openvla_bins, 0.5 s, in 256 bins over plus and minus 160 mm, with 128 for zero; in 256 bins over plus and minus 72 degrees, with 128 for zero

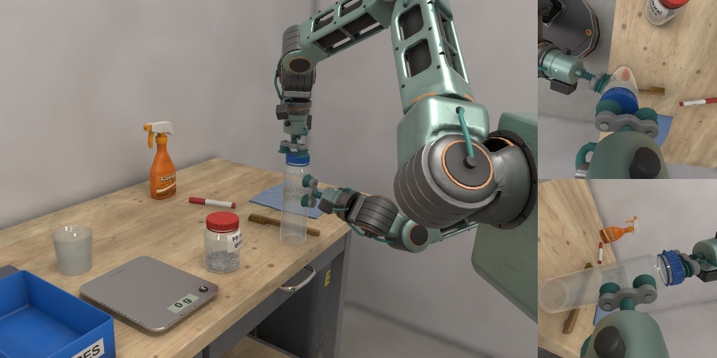R 86 27 1079, -71 -25 66, 4 -95 -32, 0. L 56 -49 1084, -3 95 32, -80 -22 56, 0. Camera 1412, 4 -94 -33

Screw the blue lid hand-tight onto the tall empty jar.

129 128 128 128 129 128 0 135 128 131 125 204 154 0
